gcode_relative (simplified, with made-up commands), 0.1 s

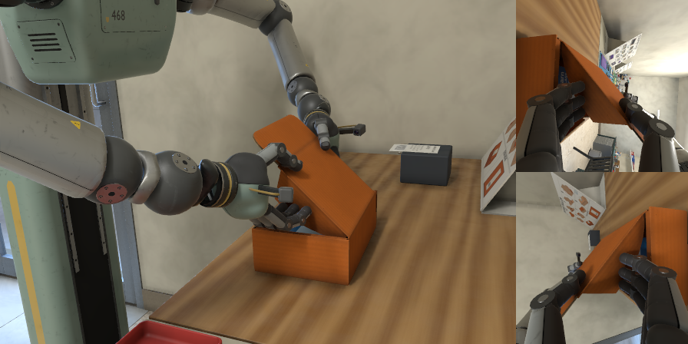R 439 -83 903, 36 89 -28, 0 -30 -95, 49, tips 0 -34 145, 23 34 147, 0 33 147, -23 33 147. L 446 110 897, 35 -90 -25, -2 -28 96, 51, tips 0 35 146, 23 -33 147, 0 -33 147, -23 -33 147. Base. Camera 662 -759 1135, -37 89 -28, 93 37 -5

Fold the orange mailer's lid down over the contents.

T1 G91 G1 X0.1 Y-0.1 Z-0.3 A-0.4 B0.3 C0.1 S50.1
T2 G91 G1 X-0.1 Y1.9 Z0.3 A0.0 B0.3 C-0.1 S35.4
